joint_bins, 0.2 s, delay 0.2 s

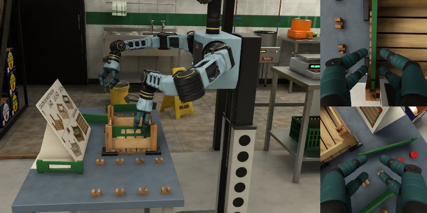R joints 78 65 -81 96 -80 62 -122, 544 -249 200, 26 42 -87, 85 -52 0, 20, tips 19 -18 131, 19 18 131, -19 18 131, -19 -18 131. L joints 71 57 -90 130 -120 82 -14, 390 171 119, 21 2 -98, 1 -100 -1, 20, tips 19 18 131, 19 -18 131, -19 -19 131, -19 18 131. Torso joints 762. Base. Camera 460 1591 665, -11 -95 -30, -99 10 2

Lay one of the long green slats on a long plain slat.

127 121 124 126 110 119 163 46 128 128 128 128 128 128 128 128 128 128 128 128 135 136 135 124 128 125 115 47 128 128 128 128 128 128 128 128 128 128 128 128 128 128 128 128
